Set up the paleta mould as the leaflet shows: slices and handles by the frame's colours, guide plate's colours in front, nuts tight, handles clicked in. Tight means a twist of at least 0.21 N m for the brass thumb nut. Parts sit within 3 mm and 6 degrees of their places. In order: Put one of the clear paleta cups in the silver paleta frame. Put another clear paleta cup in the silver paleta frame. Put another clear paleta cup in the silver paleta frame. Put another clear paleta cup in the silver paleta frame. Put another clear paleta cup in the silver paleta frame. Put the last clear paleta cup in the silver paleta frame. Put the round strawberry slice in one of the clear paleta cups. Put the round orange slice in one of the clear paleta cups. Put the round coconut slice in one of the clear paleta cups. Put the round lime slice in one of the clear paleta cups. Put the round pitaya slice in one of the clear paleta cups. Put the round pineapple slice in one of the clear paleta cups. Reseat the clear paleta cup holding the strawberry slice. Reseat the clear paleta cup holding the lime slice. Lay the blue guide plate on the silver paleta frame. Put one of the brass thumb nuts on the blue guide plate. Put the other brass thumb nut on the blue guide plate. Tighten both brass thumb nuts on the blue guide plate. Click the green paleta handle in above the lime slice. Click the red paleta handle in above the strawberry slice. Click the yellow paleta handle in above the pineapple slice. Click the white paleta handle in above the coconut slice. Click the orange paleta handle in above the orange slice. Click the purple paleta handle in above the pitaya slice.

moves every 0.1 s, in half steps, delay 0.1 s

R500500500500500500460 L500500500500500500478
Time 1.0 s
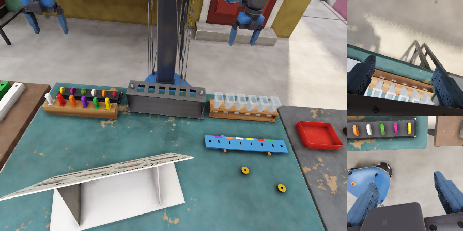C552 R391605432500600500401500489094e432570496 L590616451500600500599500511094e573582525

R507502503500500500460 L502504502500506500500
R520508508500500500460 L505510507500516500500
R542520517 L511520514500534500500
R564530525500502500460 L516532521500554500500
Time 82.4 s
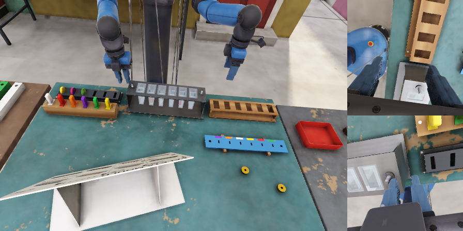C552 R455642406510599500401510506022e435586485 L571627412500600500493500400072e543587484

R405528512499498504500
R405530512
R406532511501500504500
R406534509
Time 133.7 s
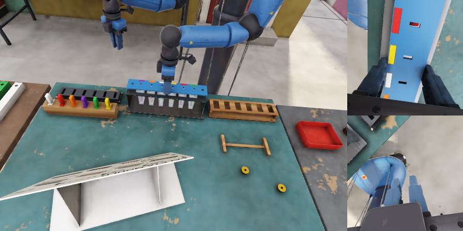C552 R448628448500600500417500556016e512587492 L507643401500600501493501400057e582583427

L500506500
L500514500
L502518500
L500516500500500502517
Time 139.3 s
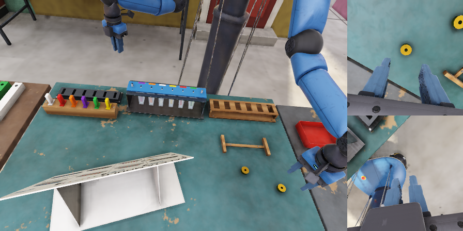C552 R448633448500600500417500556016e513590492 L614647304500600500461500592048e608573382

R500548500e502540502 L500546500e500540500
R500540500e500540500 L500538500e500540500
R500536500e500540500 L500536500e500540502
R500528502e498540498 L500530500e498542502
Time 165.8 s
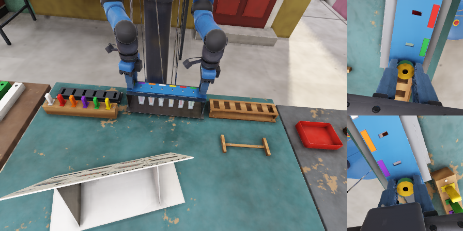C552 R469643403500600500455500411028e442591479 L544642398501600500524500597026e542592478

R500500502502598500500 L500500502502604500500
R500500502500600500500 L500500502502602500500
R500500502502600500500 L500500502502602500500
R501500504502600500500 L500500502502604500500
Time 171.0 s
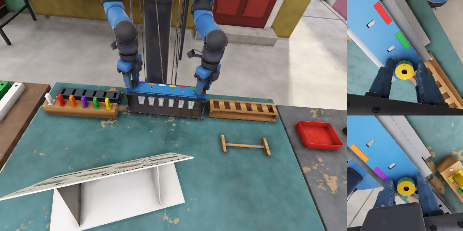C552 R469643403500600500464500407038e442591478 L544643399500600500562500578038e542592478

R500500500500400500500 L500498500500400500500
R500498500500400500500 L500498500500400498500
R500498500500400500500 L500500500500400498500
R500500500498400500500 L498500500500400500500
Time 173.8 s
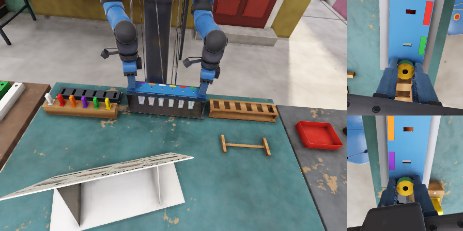C552 R468643403500600500497500400028e442591479 L544643398500600500535500594026e542592478

R502498502502602500500 L500498502502600500500
R502498502502602500500 L500498502502602500500
R502498502500602500500 L500498502500600500500
R502498502500602500500 L500498502502600500500
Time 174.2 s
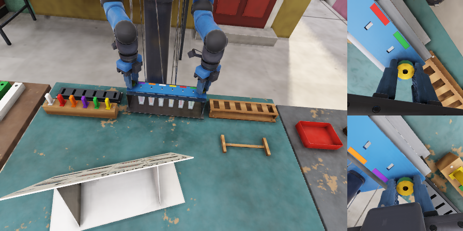C552 R468643403500600500434500425028e442591478 L544643398500600500586500551026e542592478

R502498502500600500500 L500498502502600500500
R502498502500600500500 L500498502500600500500
R502498502500602498500 L500498502500600500500
R502498502500602498500 L500498502502600500500
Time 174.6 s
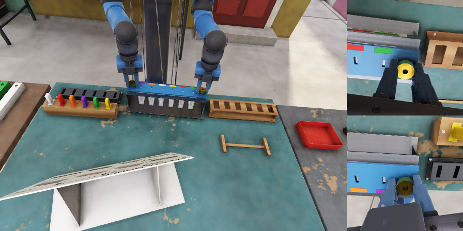C552 R468643403500600500400500491028e442591479 L544643398500600500597500477026e542592478

R502498502502602500500 L500498502502600500500
R502498502502602500500 L500498502500600500500
R502498502500602500500 L500498502500602500500
R502498502500600500500 L502498502502600500500
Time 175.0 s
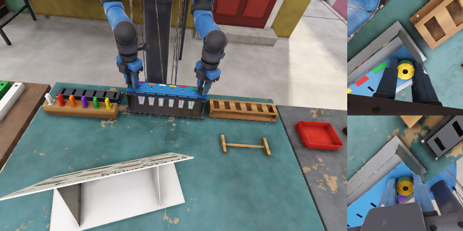C552 R468643403500600500430500571028e442591478 L544643398500600500545500411026e542592478

R502498502500600500500 L502498502502600500500
R502498502500602500500 L502498502500600500500
R502498502500602500500 L502498502500600500500
R502498502500600500500 L502498502502600500500
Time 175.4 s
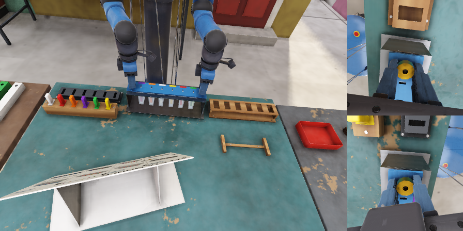C552 R468643403500600500490500599028e442591479 L544643398500600500479500402026e542592478

R502498502500600500500 L502498502502600500500
R502498502500598500500 L502498502500598500500
R502498502500584500500 L500496502500584500500
R502498502500564500500 L500496500502564500500
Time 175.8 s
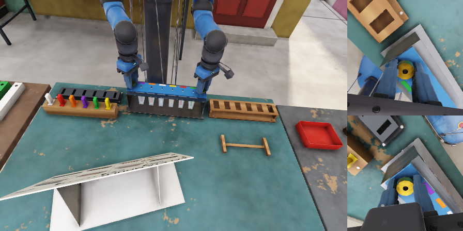C552 R468643403500600500562500579028e442591479 L544643399500600500417500444026e542592478

R502496500500536500500 L500496500502536500500
L500496500500512500500
hold
hold
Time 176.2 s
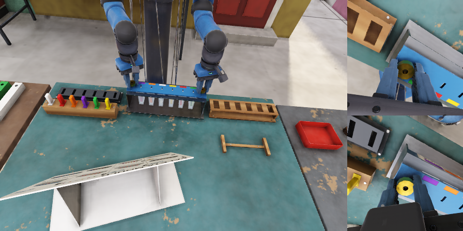C552 R468643403500600500583500556028e442591479 L544643399500600500404500472026e542592478

hold
R502496502500500498510 L500496500500500500512
hold
hold
R502496500500498500500
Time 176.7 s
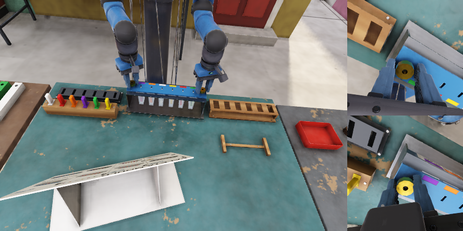C552 R468643403500600500583500556038e442591479 L544643398500600500404500472038e542592478

hold
R500500500
R500502500500496500500 L500502502500496500500
R500500500500474500500 L500500502500474500500
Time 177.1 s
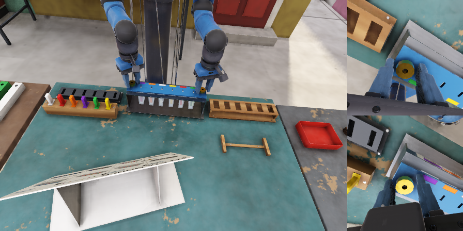C552 R469643403500600500582500557038e442591478 L544643399500600500404500470038e542592478

R500500502500448500500 L500500500500448500500
R500498502500424500500 L500500500500424500500
R500500500500408500500 L500498502500408500500
R500500500500400500500 L500498500500400500500
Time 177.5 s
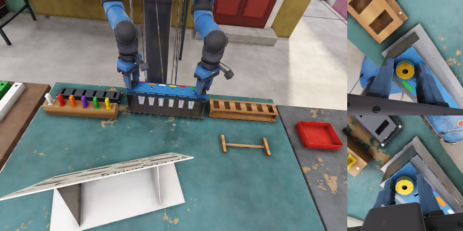C552 R469643403500600500549500587038e442591479 L544643399500600500427500432038e542592478

R498500500500400500500 L500500500500400498500
R498498500500400500500 L500500500500400498500
R500498500500400500500 L500500500500400500500
R500500500500400500500 L500500500500400500500
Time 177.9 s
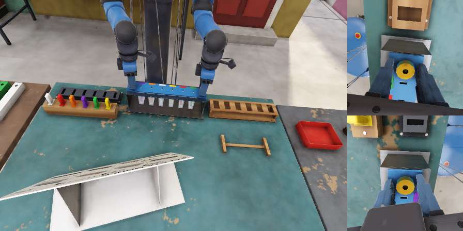C552 R468643403500600500474500597038e442591478 L544643399500600500495500400038e542592478

R500500500500400500500 L500498500500400500500
R500500500500400498500 L500498500500400500500
R500498500500400498500 L500500500500400500500
R500498502500400500500 L500500502500400500500
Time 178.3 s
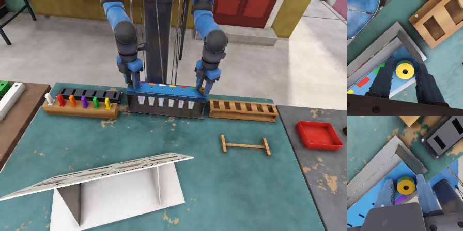C552 R469643403501600500414501551038e442591478 L544643398500600501566500425038e542592478

R500500502498400500500 L500500502500400498500
R500500500498400500500 L500500500500400498500
R500500500500400500500 L500498500500400500500
R500498500500400500500 L500498500498400500500
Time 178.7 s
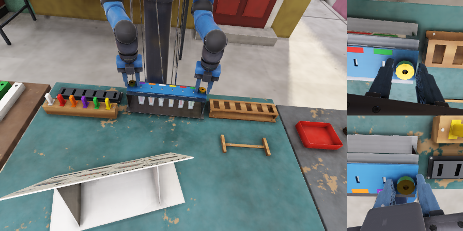C552 R469643403500600500403500476038e442591479 L544643399501600501600499493038e542592478

R500500500500400500500 L500500500498400500500
R500500500500400500500 L500500500500400500500
R500498500498400500500 L500500500500400500500
R500500500498400500500 L500500500500400500500
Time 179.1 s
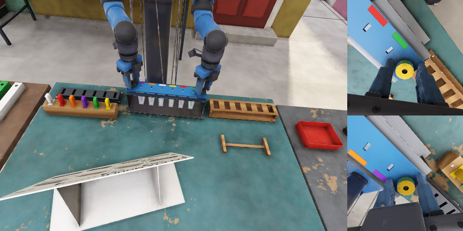C552 R469643403501600500447500415038e442591478 L544643398500600500576500565038e542592478

R500500502500400500500 L500500502500400500500
R500498500500400500500 L500498500500400500500
R500500500500400500500 L500498500500400500500
R500500500500400500500 L500500500500400500500
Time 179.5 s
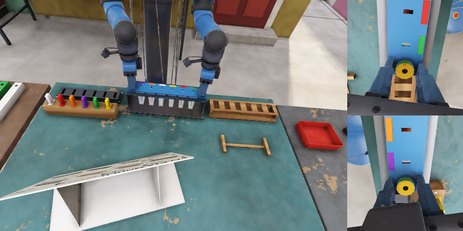C552 R469643403500600500531500405038e442591478 L544643398500600501500499600038e542592478

R500500500498400500500 L500500500500400498500
R500498500498400500500 L500498500500400498500
R500500502500402500500 L498498502498404500500
R500500500500416500500 L500500502498416500500
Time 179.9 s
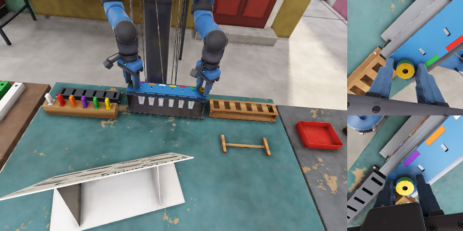C552 R469643403500600500588500453038e442591478 L544643399500600500431500572038e542592478

R500500500500436500500 L500500500500436500500
R500498500500464500500 L500500500500464500500
L500500500
hold
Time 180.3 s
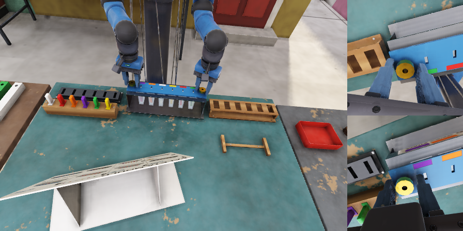C552 R469643403500600500598500482038e442591478 L544643399500600500412500547038e542592478

R498500502500502498475 L500498500500500500475
hold
R500500500500500500500
hold
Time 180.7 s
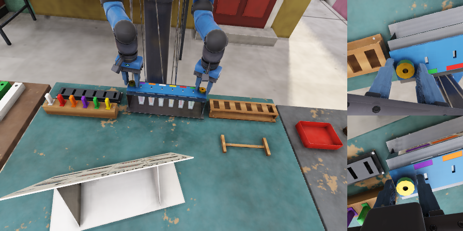C552 R468643404500600500598500481028e442591479 L544643399500600500412500547033e542592478

hold
hold
R502500500500504500500 L500500500500506500500
R502500500500526500500 L500500500500528500500
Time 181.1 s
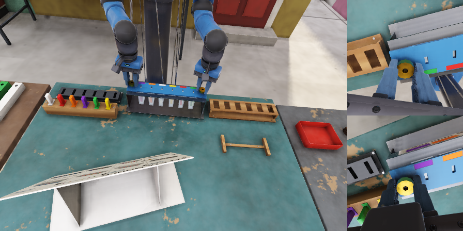C552 R468643404500600500598500481028e442591479 L544643399500600500412500548026e542592478

R502500500500552500500 L500500500500552500500
R502500500500576500500 L500500500500574500500
R502500500500594500500 L500500500500592500500
R500498500500600500500 L500500500500600500500
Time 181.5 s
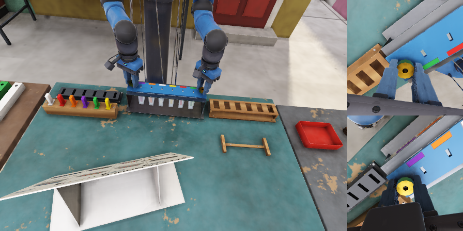C552 R469643404500600500573499432028e442591479 L544643399500600500451500587026e542592478

R500498500502600500500 L498500500500600500500
R500498500502600500500 L498500500500600500500
R500498500500600500500 L500500502502600500500
R500498500502600500500 L500500502502600500500
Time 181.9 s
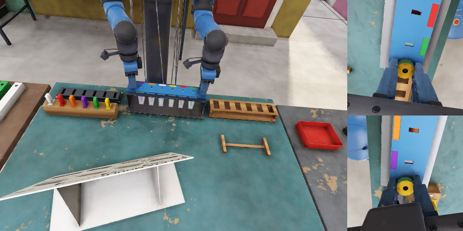C552 R469643403501600499505499400028e442591479 L544643398500600500525500597026e542592478

R500498500502600500500 L498500502500600500500
R500498502500600502500 L498500502502600500500
R500498502502600500500 L498500502502600500500
R500498502502602500500 L500500502502602500500
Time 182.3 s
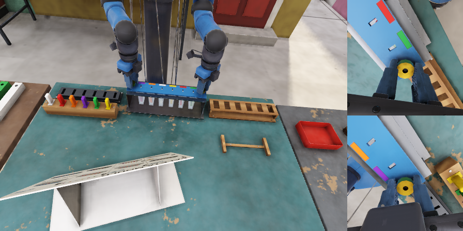C552 R469643403500600500434500425028e442591479 L544643398500600500586500552026e542592478

R500498502500600500500 L500500502502602500500
R500498502500600500500 L501500504502600500500
R500498502502600500500 L501500504502600500500
R500498502502600500500 L501500504502600500500
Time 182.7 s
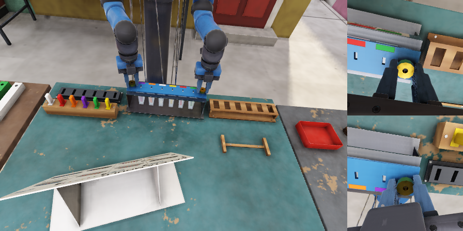C552 R468643403500600500402500483028e442591479 L544643398500600500599500486026e542592478

R501498504500600500500 L501500504502600500500
R503498504500602500500 L501500504502600500500
R503498504502602500500 L500500502502600500500
R503498504502600500500 L500500502502600500500
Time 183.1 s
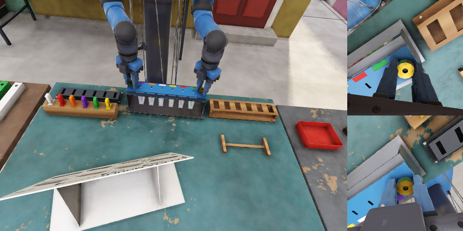C552 R468643403500600500424500564028e442591478 L544643398500600500554500416026e542592478

R502498502500600500500 L502498502500600500500
R502498502500600500500 L502498502500600500500
R502498502500600500500 L502498502500600500500
R504498501500600500500 L502498502502600500500
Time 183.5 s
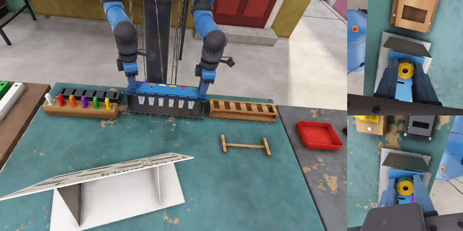C552 R468643403500600500490500600028e442591479 L544643398500600500479500402026e542592478

R504498501500600500500 L502498502502600500500
R504498501500600498500 L502498502500600500500
R504498501500598498500 L502498502500598500500
R504498499500582500500 L502498500502584500500
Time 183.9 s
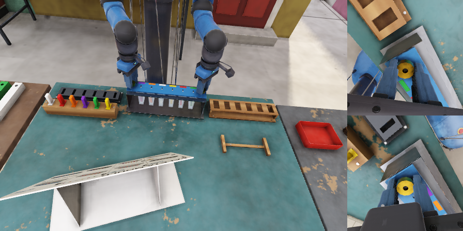C552 R468643403500600500562500579028e442591479 L544643399501600500417500444026e542592478

R504498499500564500500 L502498500502566500500
R504498499500536498500 L502498500500536500500
R504498499500512498500
L500498500500502500500
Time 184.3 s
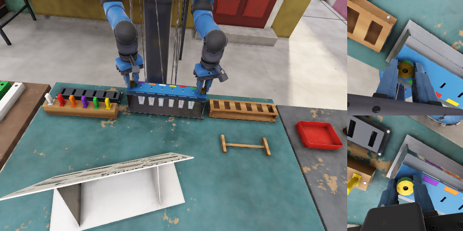C552 R468643404500600500583500556028e442591479 L544643399500600500404501471026e542592478

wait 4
L502498500
L502496502
hold
hold
R502498500500498500510 L502496500500500500512
hold
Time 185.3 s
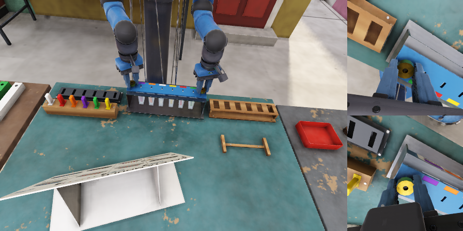C552 R468643404500600500583500556028e442591479 L544643399500600500404501472026e542592478

hold
hold
L500500502
hold
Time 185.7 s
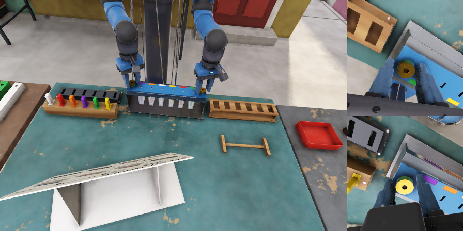C552 R469643403500600500583500556038e442591478 L545642399500600500404500472038e542592478

R500500500500486498500 L498500502500486500500
R500498500500462498500 L498500500500460500500
R500498500500436500500 L500500500500434500500
R500500500500414500500 L500500500500414500500
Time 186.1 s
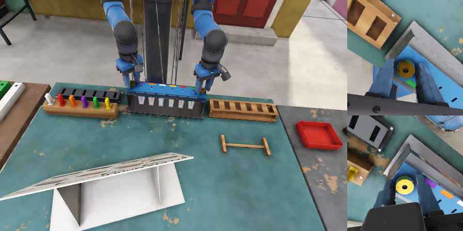C552 R469643403501600500564500577038e442591478 L544642399500600500416500445038e542592478

R500500500500402500500 L500500500500404500500
R500500500500400500500 L500500500500402500500
R500500502498400500500 L500498502500400500500
R500498502498400500500 L500498502500400500500
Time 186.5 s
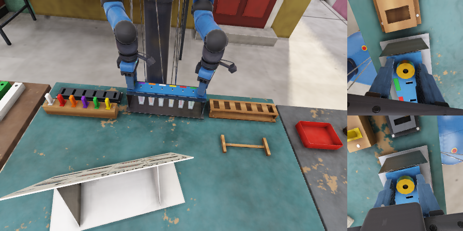C552 R469643403500600500502500600038e442591478 L544643399500600500467500406038e542592478

R500498500500400500500 L500500500500400500500
R500500500500400500500 L500500500500400500500
R500500500500400500500 L500500500500400498500
R500500500500400500500 L500500500500400498500
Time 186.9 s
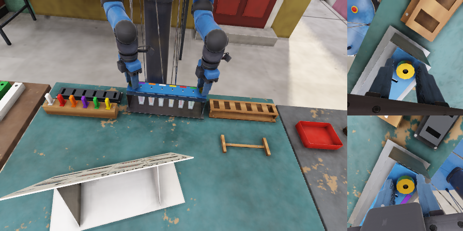C552 R469643403500600500425500566038e442591479 L544643399500600500551500414038e542592478

R500500500500400500500 L500500500500400500500
R498500500500400500500 L500498500500400500500
R500498500500400500500 L500498500500400500500
R500498500500400500500 L500500500498400500500
